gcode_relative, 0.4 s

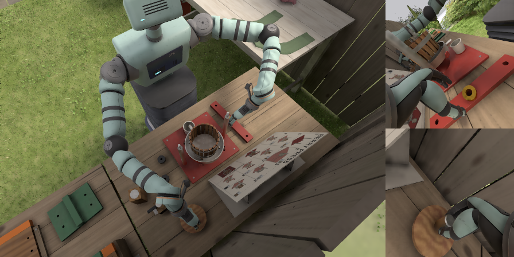R 734 -279 71, 0 0 -100, 99 11 0, 19, tips 13 21 105, 18 54 105, 3 51 105. L 489 146 66, -12 -1 -99, -7 100 0, 58, tips 12 -4 105, 18 -75 105, 3 -75 105. Base. Camera 789 -261 966, -38 21 -90, 57 82 -5

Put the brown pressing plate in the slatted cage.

T1 G91 G1 X-28.9 Y27.8 Z63.7 A-0.1 B-0.1 C4.3 S3.2
T1 M100 (thumb) 0.5 4.1 -1.7
T1 M100 (index) 0.3 -2.2 -1.0
T1 M100 (middle) 0.2 -1.2 -0.9
T2 G91 G1 X0.0 Y-0.3 Z0.1 A0.0 B0.0 C0.0 S57.6
